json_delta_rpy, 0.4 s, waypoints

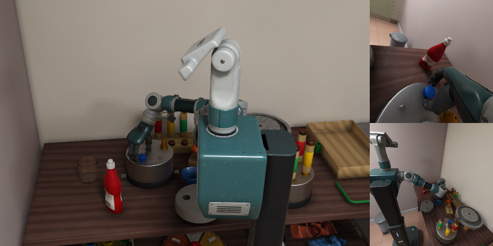R 322 -515 954, 0 0 -100, 65 76 0, 42, tips 15 18 124, 24 75 125, 7 75 125, -10 40 66, -21 39 59. Base. Camera 128 1001 2010, 1 -86 -51, -100 -2 1

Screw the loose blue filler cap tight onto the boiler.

{"arm": {"position": {"x": 0.8, "y": -0.6, "z": 1.0}, "rotation": {"roll": 0.1, "pitch": -0.1, "yaw": 27.4}, "grip": 0.34, "thumb": {"thumb_x": 0.1, "thumb_y": 1.3, "thumb_z": 0.0}, "index": {"index_x": -0.7, "index_y": -6.9, "index_z": 0.0}, "middle": {"middle_x": 0.0, "middle_y": -8.6, "middle_z": 0.0}, "little": {"little_x": 0.2, "little_y": 0.0, "little_z": 0.1}}}
